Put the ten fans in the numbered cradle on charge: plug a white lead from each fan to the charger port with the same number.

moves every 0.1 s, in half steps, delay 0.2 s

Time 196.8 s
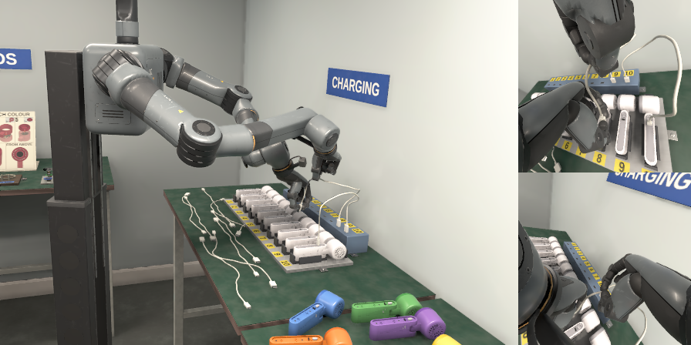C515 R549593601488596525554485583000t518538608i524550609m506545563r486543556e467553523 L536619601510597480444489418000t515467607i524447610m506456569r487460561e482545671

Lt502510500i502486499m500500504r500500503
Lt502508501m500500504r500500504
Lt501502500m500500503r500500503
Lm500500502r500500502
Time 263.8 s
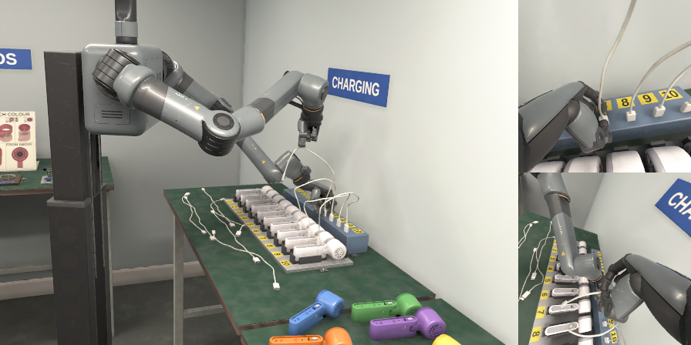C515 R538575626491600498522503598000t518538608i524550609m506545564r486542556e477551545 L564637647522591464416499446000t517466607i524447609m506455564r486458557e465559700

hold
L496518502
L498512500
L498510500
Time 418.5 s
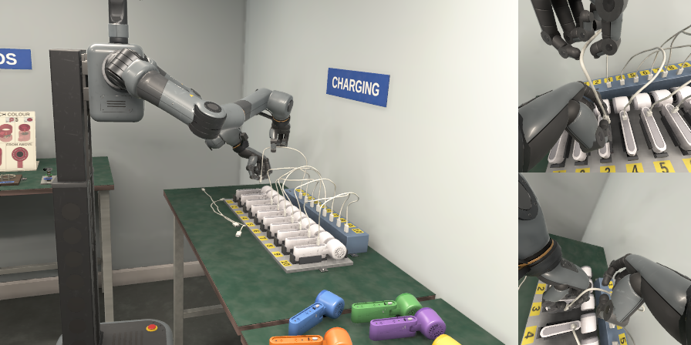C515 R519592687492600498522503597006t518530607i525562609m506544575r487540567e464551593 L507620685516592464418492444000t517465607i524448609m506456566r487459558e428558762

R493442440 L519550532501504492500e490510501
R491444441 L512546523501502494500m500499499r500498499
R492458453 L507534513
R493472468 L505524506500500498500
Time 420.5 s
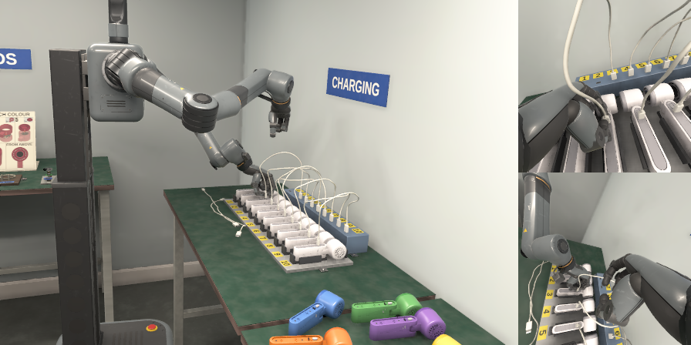C515 R516576670492600498522503597006t518530607i525562609m506544575r487540567e461544580 L512638693520592466416499446000t517465607i524448609m506455563r486457556e425563759

hold
hold
hold
L500508498500502500500t504486493i499513491
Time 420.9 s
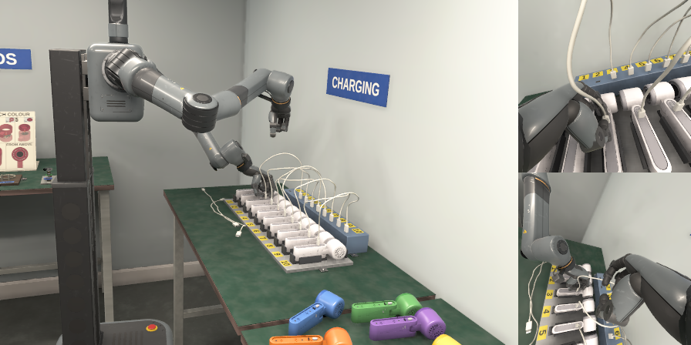C515 R517576670492600498522503597006t518530607i525562609m506544575r487540567e461544580 L512639693520592466416499446000t517465607i524448609m506455563r486457556e425564759

L498512496t504485492i499514490
L498514496
L498516496
L496516496502500496500
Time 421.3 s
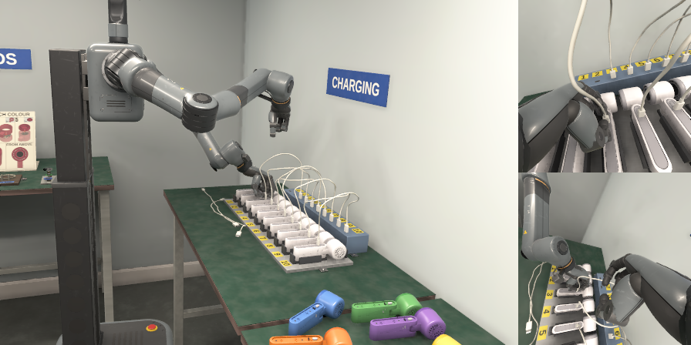C515 R516575670492600498522503597006t518530607i525562609m506544575r487540567e461544580 L512639693520592466415499447000t517465607i524448608m506455563r486457556e424564759

L496516496503500492500
L500514498498500504500e506498497
L502514498494502519500
L500510498497502510500
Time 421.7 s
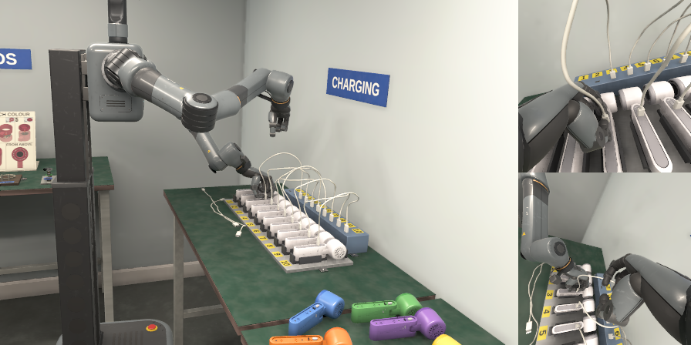C515 R516575670492600498522503597006t518530607i525562609m506544575r487540567e461544580 L512640692523591467415503447000t517465606i524447608m506455563r486457556e424564759

L498510498503500494500
L498504498
L498500498500500500500
hold
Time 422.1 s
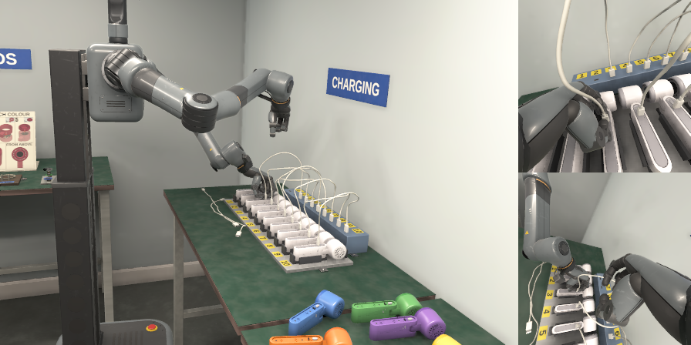C515 R516575670492600498522503597006t518530607i525562609m506544575r487540567e461544580 L512640692520592466415499448000t517465606i524447608m506455563r486457556e425564759

R500500502
hold
hold
hold
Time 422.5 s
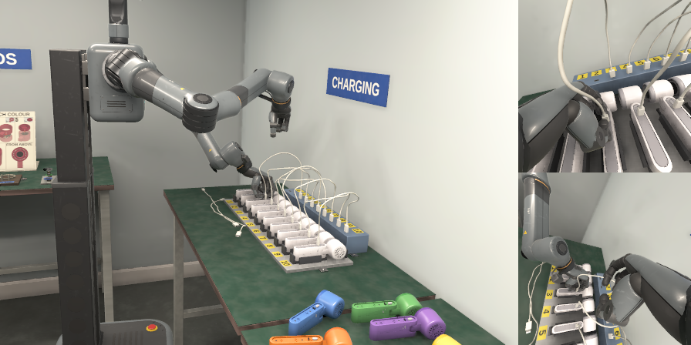C515 R517576670492600498522503597006t518530607i525562609m506544575r487540567e461544580 L512640692520592466415499448000t517465607i524447609m506455563r486457556e425564759

Rt499498500i500502500 L500500498t502492497i500508496
Lt501500500i500501500
Rt500499500 Lt500501500i500499500
R496500500 L498498500t500502500i500498500
R478502504502504500500 L495486514t500503500i500498500
R457504510502510498500 L489474533t500503500i500497500
R431514520500516498500 L473468559t500508501i501489499m500501504r500502504e475470558
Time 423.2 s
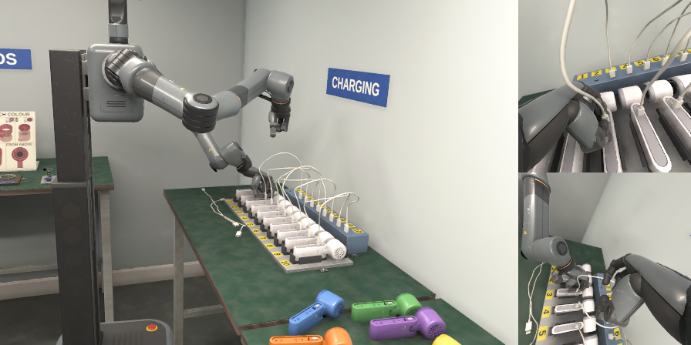C515 R516576670492600499523503597008t517529607i526564609m506544575r487540567e460545579 L512640693520592465415499448000t517466607i525445609m506455563r486457556e424563761

R412526528500520498500 L456466576t500509501i501487500m500500506r500503506e460464572
R410542532500522496500 L447470583t500507501m500500506r500502507e446462575
R419552533500522496500 L441478581498498500500t500503500m500500506r500501506e440464569
R427562535500520498500 L441482581m500501505r500500504e435460564
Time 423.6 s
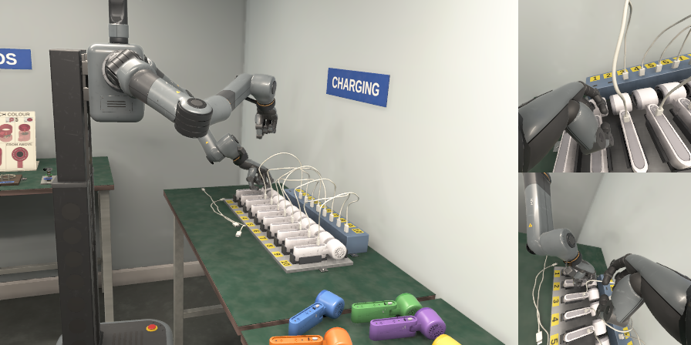C515 R501580675494600500535502594008t517529607i526564609m506544575r487540567e454549574 L505633706520592466415499448013t517474608i526434609m506456568r487459561e416556775

R433568532500520498500 L443482581m500501504r500500503
R439574533500520498500 L443482581498500500500
R443578533500520498500 L441484579
R449580533500518496500 L439482582m500500501e431442540
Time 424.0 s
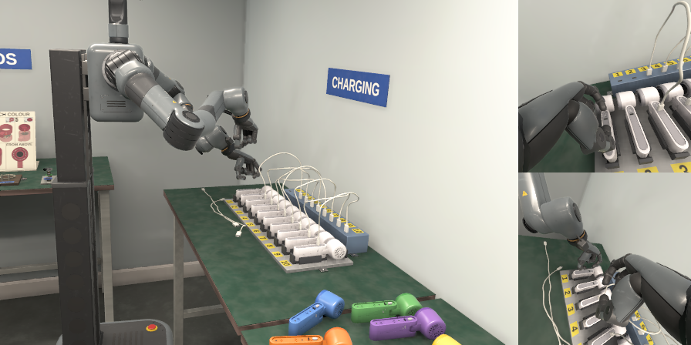C515 R487592681495600500547502588008t517529607i526564609m506544575r487540567e450557575 L494629722521591465415499447015t517476608i526432609m506456573r487460566e405550785

R453582532500518496500 L441482581e433436534
R459586532498518498500 L441484581498500500500e430438526
R461588532498516498500 L443484579e431436520
R463590531500516496500 L443484577498500500500
